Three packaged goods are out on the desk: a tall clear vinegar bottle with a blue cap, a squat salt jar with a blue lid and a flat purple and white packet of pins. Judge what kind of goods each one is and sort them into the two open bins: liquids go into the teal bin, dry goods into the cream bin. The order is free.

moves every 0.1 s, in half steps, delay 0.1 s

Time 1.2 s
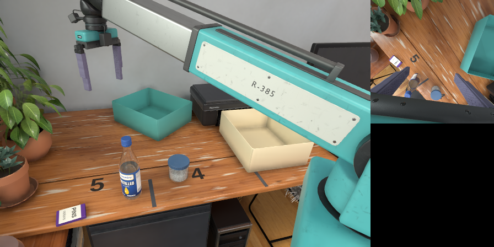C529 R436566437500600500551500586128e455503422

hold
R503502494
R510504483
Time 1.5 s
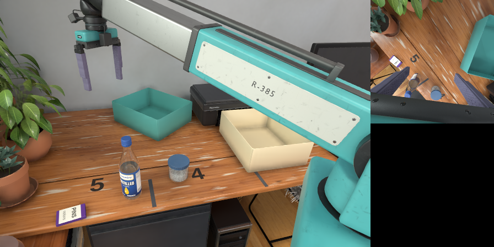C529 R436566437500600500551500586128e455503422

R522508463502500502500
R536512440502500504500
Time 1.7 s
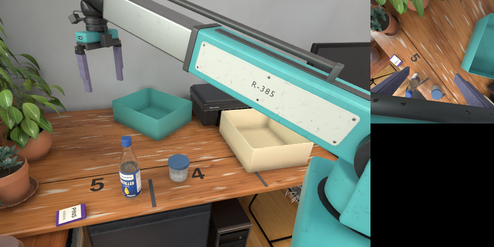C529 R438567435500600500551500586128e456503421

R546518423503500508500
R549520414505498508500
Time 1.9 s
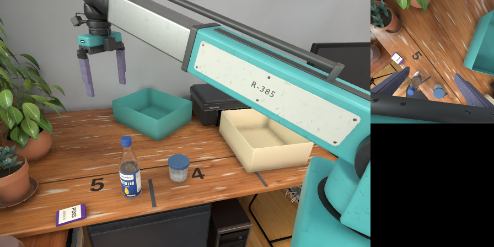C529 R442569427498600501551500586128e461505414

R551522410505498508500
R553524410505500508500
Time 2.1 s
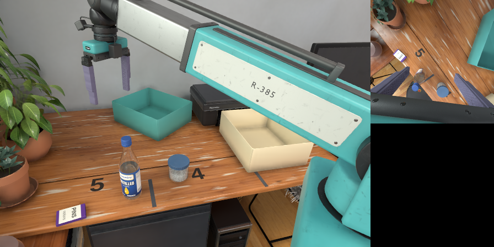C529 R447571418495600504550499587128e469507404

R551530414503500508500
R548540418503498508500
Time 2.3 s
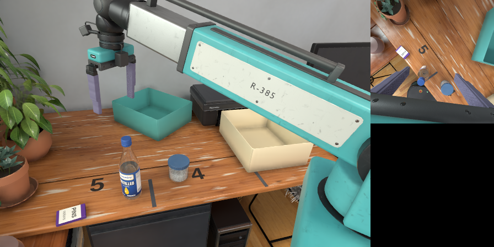C529 R453574408491599506550499586128e477510394

R537548434
R527550453500500502500
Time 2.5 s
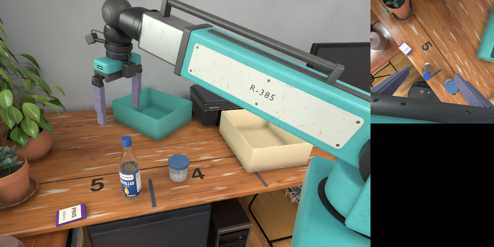C529 R458579400489599507550500587128e485514384

R515544474
R507532489
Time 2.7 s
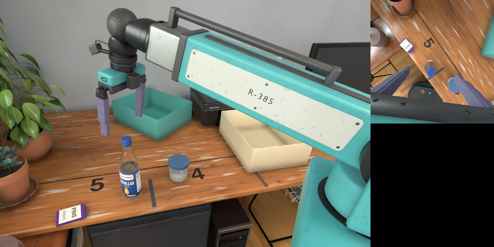C529 R460584395488599507550500587128e489519379

R502518498
hold
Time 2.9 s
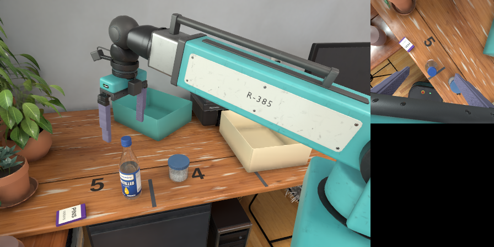C529 R461587395488599507550500587128e491522378

hold
hold
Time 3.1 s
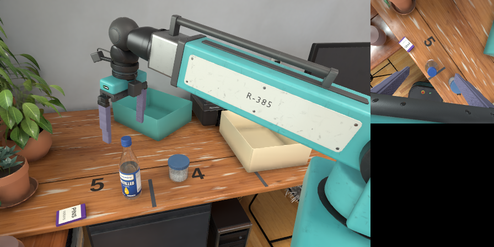C529 R461587395488599507550500587128e490523378

R500512500
R500526500
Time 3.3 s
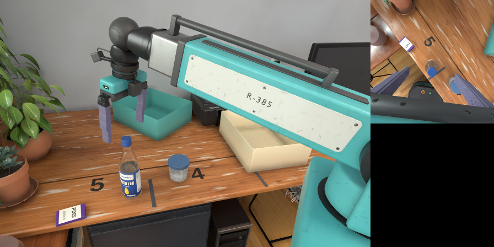C529 R461587395488599507550500587128e490523378

R498550500
R498572502
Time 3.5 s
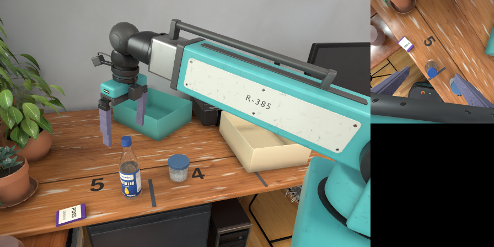C529 R461590395488599507550500587128e491525378

R498586502
R500590502
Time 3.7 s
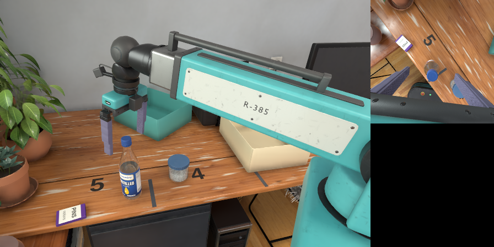C529 R461598395488599507550500587128e490531378

R500584500
R500572500
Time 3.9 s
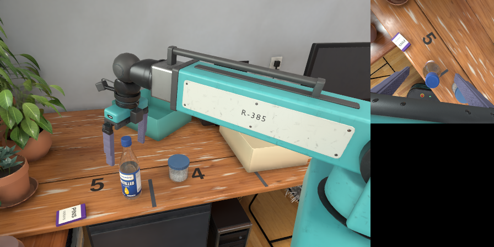C529 R461607395488599507550500587128e490540378

R500556500
R500542500
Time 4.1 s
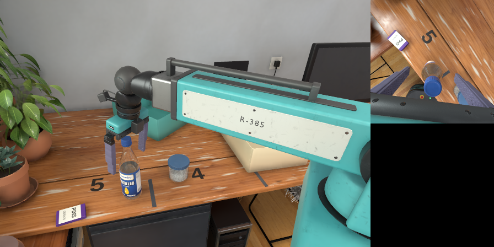C529 R461616395488599507550500587128e491546378

R500528500
R500518500
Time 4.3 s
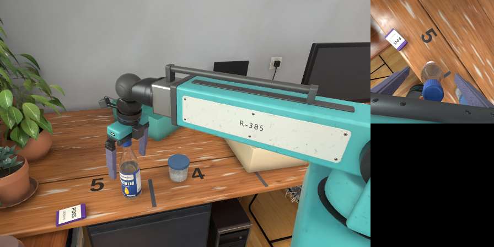C529 R461621395488599507550500587128e491550378

hold
hold
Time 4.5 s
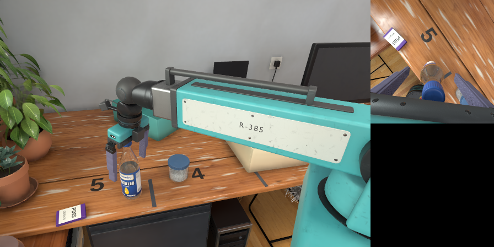C529 R461623395488599507550500587128e491552378

hold
R500500500
R500500500500500500460
R500500500500500500460
R500500500500500500460
hold
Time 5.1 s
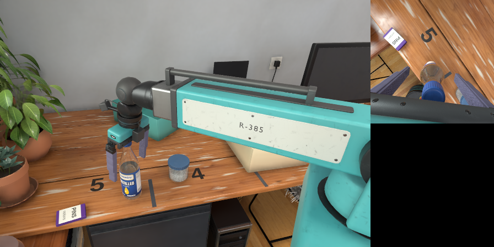C529 R461623395488599507550500587128e491552378

hold
R500500500500500500460
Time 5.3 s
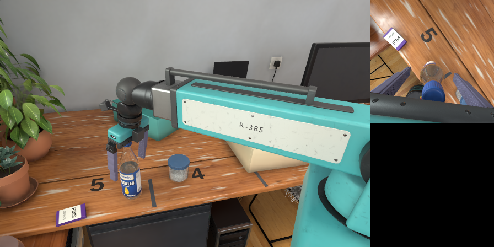C529 R461623395488599507550500587111e491552378

R500500500500500500468
hold
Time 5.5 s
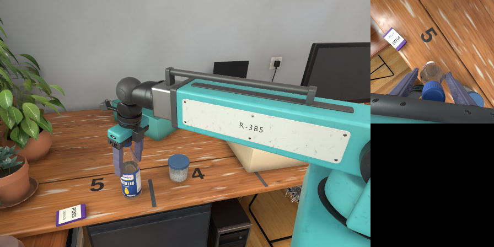C529 R461623395488599507550500587071e491552378

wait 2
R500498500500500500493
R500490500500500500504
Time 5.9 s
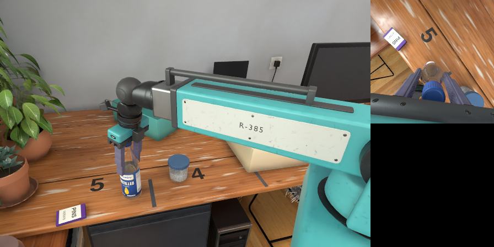C529 R461623395488599507550500587064e491552378

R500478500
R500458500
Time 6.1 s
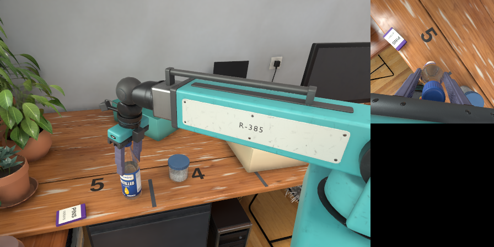C529 R461623395488599507550500587064e491552378

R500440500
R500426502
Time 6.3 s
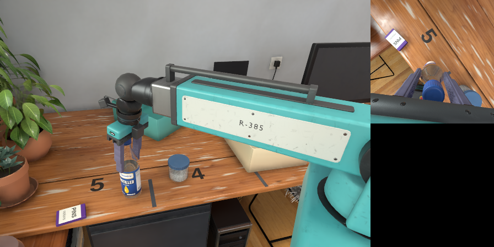C529 R461620395488599507550500587064e491549378

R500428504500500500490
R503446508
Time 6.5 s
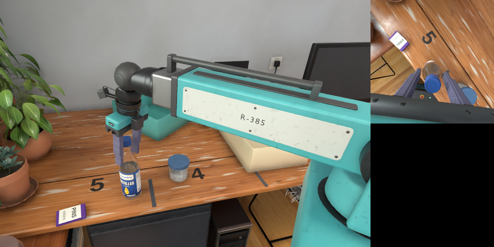C529 R461611395488599507550500587064e491542378

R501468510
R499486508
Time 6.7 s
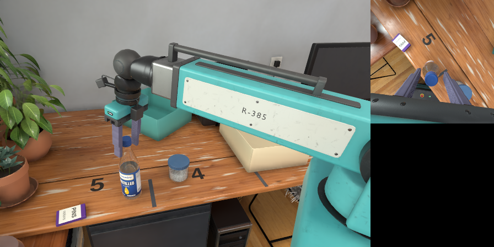C529 R461605396488599507550500587064e491537378

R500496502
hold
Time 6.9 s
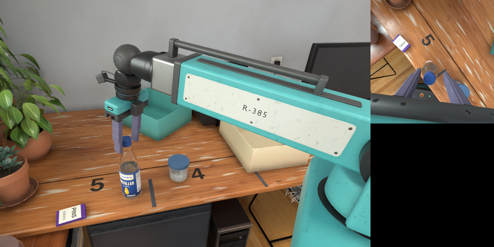C529 R461602397488599507550500587064e491535379

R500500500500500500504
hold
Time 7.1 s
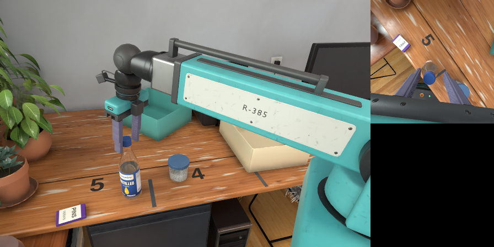C529 R461602397488599507550500587064e491535379

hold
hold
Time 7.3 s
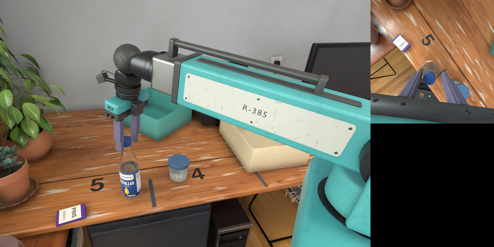C529 R461602397488599507550500587054e491535379

hold
R500500500500500500540
